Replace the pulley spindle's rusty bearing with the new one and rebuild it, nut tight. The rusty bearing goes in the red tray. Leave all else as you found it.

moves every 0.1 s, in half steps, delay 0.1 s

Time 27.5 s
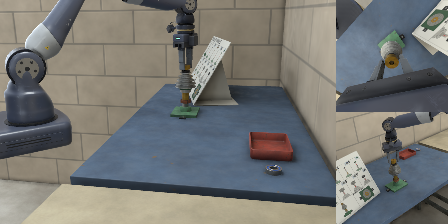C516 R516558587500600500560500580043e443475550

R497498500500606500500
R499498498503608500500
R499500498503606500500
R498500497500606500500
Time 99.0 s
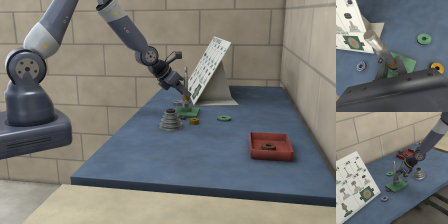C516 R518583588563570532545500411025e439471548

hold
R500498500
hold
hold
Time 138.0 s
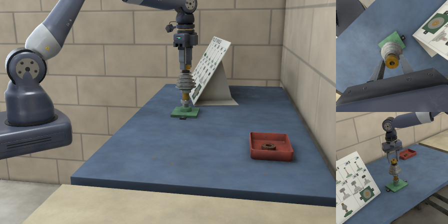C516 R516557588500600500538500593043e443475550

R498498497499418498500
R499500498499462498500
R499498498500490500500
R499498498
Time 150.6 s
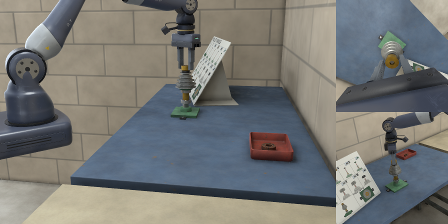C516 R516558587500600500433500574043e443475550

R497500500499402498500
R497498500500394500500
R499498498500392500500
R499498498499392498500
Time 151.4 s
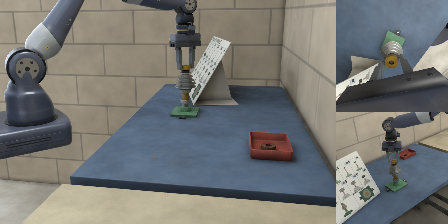C516 R516558588500600500419500441043e443475550

R499498498499392498500
R499498498500394500500
R499498498500392500500
R499498498500392500500
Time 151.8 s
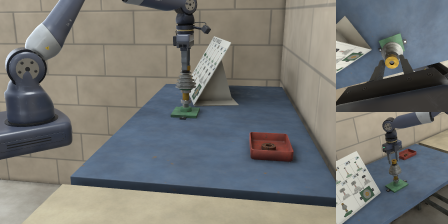C516 R516558588500600500488500401043e443475550

R498498497499392498500
R499498498497392500500
R497498500497392500500
R499500498500390500500
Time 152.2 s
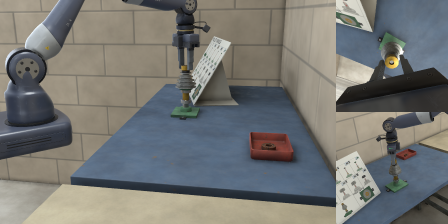C516 R516558587500600500556500417043e443475550

R499498498500392500500
R499498498499394498500
R497498500499394498500
R499498498499392498500
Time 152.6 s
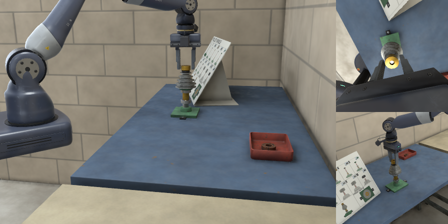C516 R516558587500600500600500495043e443475550

R499498498499394498500
R499500498498394501500
R499500498498392501500
R499498498499392498500
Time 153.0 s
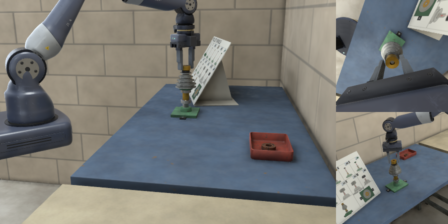C516 R516558588500600500571500571043e443475550

R499498498499392498500
R499498498500394500500
R499498498500416500500
R498498497500460500500
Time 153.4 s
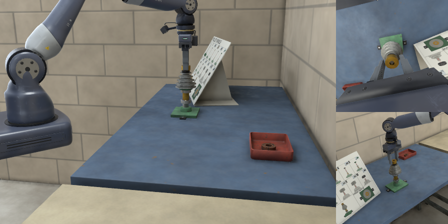C516 R516558588500600500497500600043e443475550

hold
hold
R499498498500500500460
R499498498500500500460
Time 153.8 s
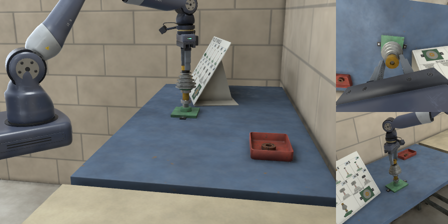C516 R516558587500600500479500598043e443475550

R499500498500500500460
R499500498
hold
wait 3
R499500498502546499500
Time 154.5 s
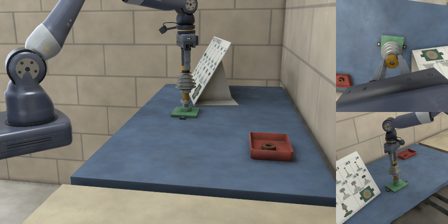C516 R516558587500600500479500598034e443475550

R499500498502592499500
R499500498500606500500
R499500498502606499500
R499500498502608499500
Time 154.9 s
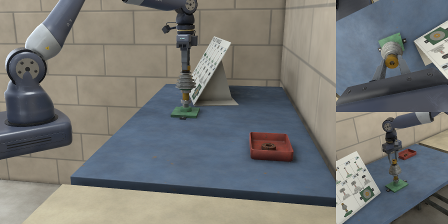C516 R516558588500600500533500594034e443475550

R499500498503608500500
R499500498503608500500
R499500498502606499500
R499500498502608499500
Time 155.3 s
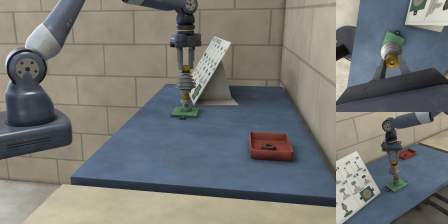C516 R516558588500600499591500540034e443475550

R498500497503606498500
R498500497503608498500
R498500497502608499500
R498500497502606499500
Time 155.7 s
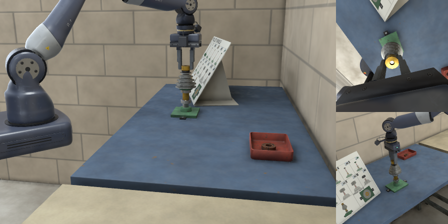C516 R516558588500600500591500460034e443475550

R498500497503610500500
R498500497503610500500
R496500498503608500500
R496500498503608500500
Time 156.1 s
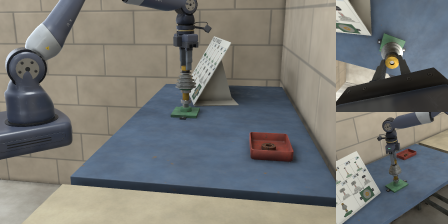C516 R516558588500600500533500406034e443475550

R496500498503606500500
R497500500503608500500
R497500500503608500500
R497500500504608499500
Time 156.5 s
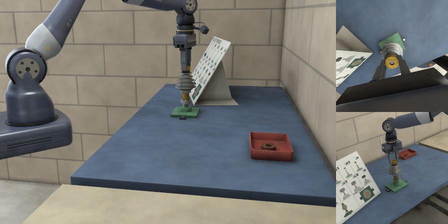C516 R516558587500600499453499412034e443475550

R497500500504606499500
R497500500504606499500
R497498500503608498500
R497498500502610499500
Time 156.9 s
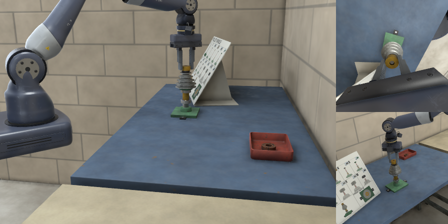C516 R516558587500600499404499473034e444475550

R499498498502608499500
R499498498502608499500
R499498498502598499500
R499498498502562499500
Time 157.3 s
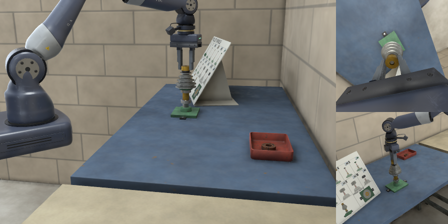C516 R516558587499600499415500553034e444475550

hold
hold
R499498498502500499500
R499498498502500499510
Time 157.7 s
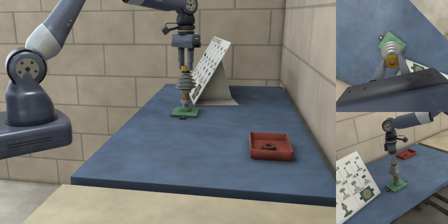C516 R516558587499600499433500574034e444475550

R499498498502500499509
hold
hold
R499498498502494499500
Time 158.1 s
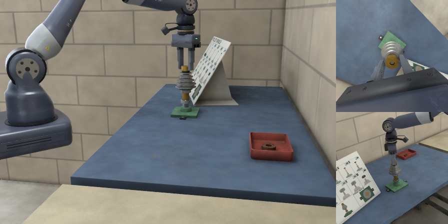C516 R516558587500600500433500574043e444475550

R497498500500458500500
R497498500499422498500
R499500498499406498500
R499498498500402500500
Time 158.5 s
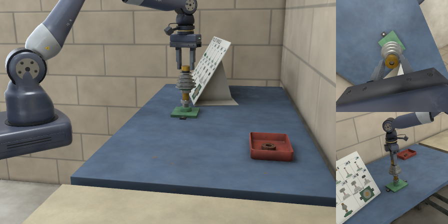C516 R516558587500600500409500542043e443475550

R499498498500402500500
R499498498499402498500
R499500498499404498500
R499500498500402500500
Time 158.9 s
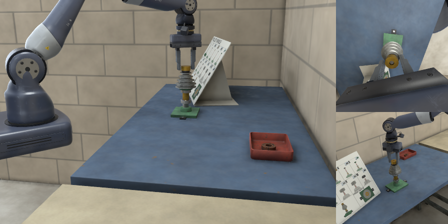C516 R516558587500600500405500470043e443475550

R499498498498402501500
R499498498497402500500
R499498498499400498500
R499498498500400500500
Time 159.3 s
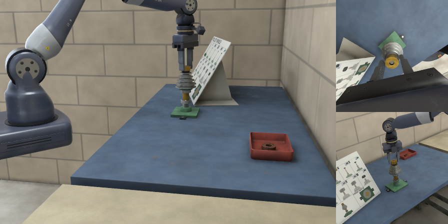C516 R516558587500600500451500413043e443475550

R499498498500404500500
R499500498500410500500
R499498498500442500500
hold
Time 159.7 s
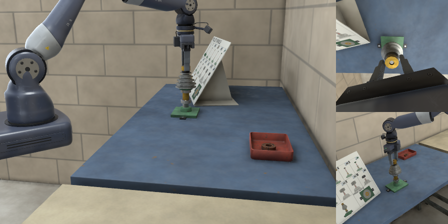C516 R516558587500600500517500401043e443475550

hold
R497500500500500500460
R497498500500500500460
R499498498500500500460
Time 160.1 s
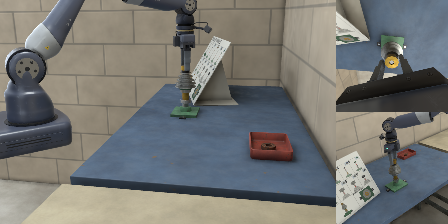C516 R516558588500600500521500402037e443475550

R499498498500500500465
hold
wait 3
R499498498500542500500
R499498498500584500500
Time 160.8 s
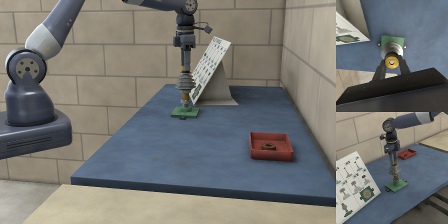C516 R516558587500600500517500401034e443475550

R499498498500596500500
R499498498502596499500
R499498498502598499500
R499498498503600500500
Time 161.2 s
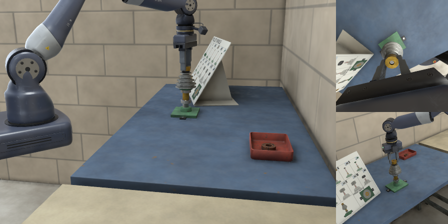C516 R516558588500600500447500415034e443475550

R499498498503598500500
R499498498503596500500
R499498498502598499500
R498498497502594499500
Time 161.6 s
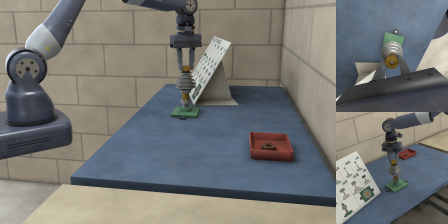C516 R516558588500600499403500475034e444475550

R498498497502572499500
R498498497502552499500
R498498497502542499500
R498498497502540499500
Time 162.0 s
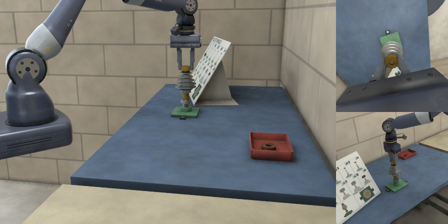C516 R516558588500600500403500524034e444475550

R498498497502542499500
R498498497502540499500
R499498498500526500500
R499498498500512500500
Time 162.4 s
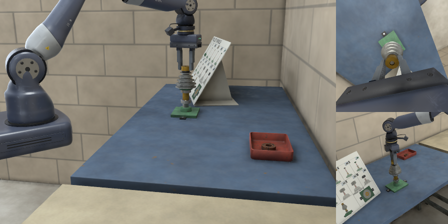C516 R516558587500600500413500549035e443475550

hold
hold
R499498498500502500525
hold
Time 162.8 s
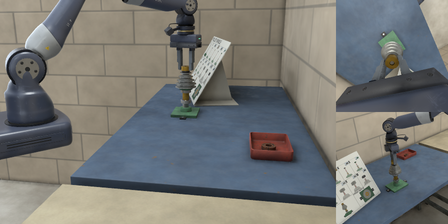C516 R516558587500600500414500551035e443475550

hold
hold
hold
hold
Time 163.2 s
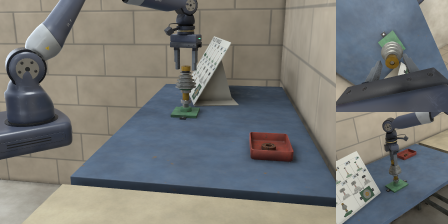C516 R516558587500600500414500551060e444475550

R497496500500500500530
R497482500
R497462500
R491440494
R479426488
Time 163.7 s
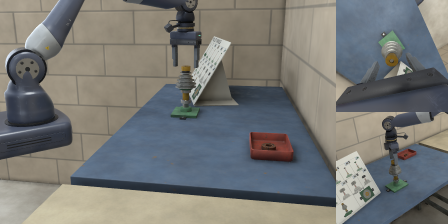C516 R516554588500600500414500551082e443474550

R454432476
R430450463
R423462459
R426472461500500500500
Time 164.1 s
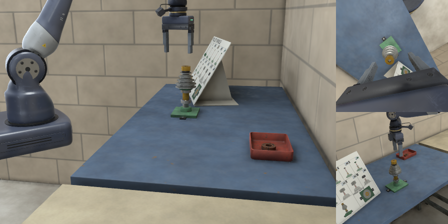C516 R507540583500600500414500551090e432466544

R443482471
R462488480
R483494490
R495498496
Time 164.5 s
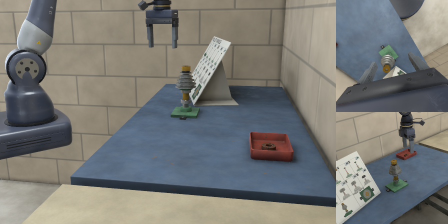C516 R494536576500600500414500551090e420459538

R499500498
hold
hold
hold
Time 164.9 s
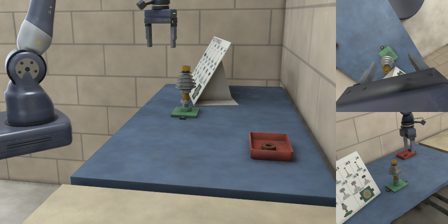C516 R494536576500600500414500551090e419459538

hold
hold
hold
hold
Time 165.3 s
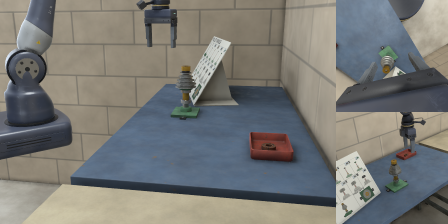C516 R494536576500600500414500551090e419459538

done
